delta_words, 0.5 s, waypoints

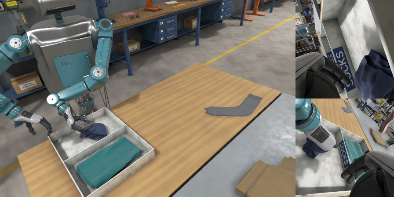R -569 638 693, 0 100 0, 100 0 -1, 59, tips 15 10 125, 21 84 126, 4 84 125. L -392 715 810, 82 54 16, -13 -10 99, 34, tips 15 -23 124, 21 -71 125, 4 -72 125. Base. Camera 1594, -5 57 82, 100 8 0

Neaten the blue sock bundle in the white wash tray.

R open 1t500500500i500500500m500500500 L right 19 up 60 away 5 tipnear 3 tipleft 17 open 9t501506500i500495500m500495500 B500500500
